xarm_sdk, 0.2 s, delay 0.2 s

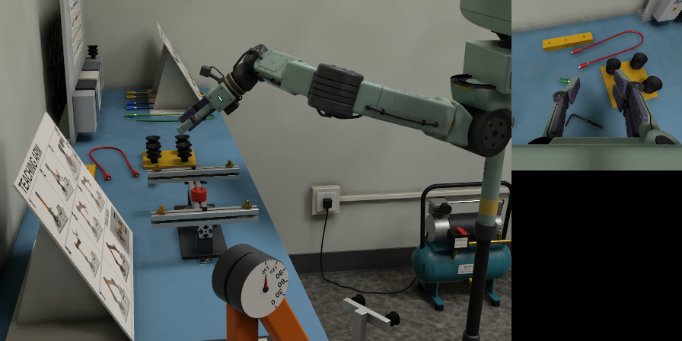R 838 -335 978, 74 -19 -64, -25 -97 0, 56. Base. Camera 956 1459 1452, -15 -94 -32, -99 16 1
arm.set_servo_cartesian([837.8, -334.9, 978.0, -179.6, -49.9, -14.8])
arm.set_gripper_position(399)
base.move(0.0, 0.0, 0.0)

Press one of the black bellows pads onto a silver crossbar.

arm.set_servo_cartesian([837.2, -401.6, 957.5, -179.7, -50.1, -14.9])
base.move(-0.1, 0.0, 0.0)
